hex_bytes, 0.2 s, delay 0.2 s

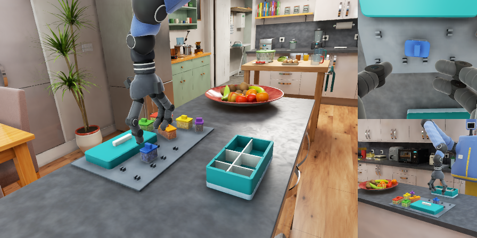R -98 275 664, 1 100 -1, 61 0 79, 65, tips 0 -52 176, 15 35 164, -15 35 164. Base. Camera 387, -2 34 94, 100 6 0

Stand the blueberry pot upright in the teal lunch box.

81B7EF84A800800800C708008727A98007E98018007E9801800800800
